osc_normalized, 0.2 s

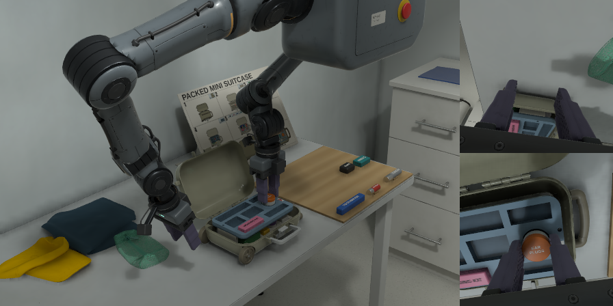R 233 12 96, 0 0 -100, 3 -100 0, 36. L 208 329 117, 1 -37 -93, 100 3 0, 50. Base. Camera -732 1076 877, 66 -63 -41, -70 -71 -4

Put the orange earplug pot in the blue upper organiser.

[0.000, 0.002, -0.039, 0.000, 0.000, 0.000, 0.37, 0.000, 0.000, 0.000, 0.000, 0.000, 0.000, -0.07, 0.000, 0.000, 0.000]
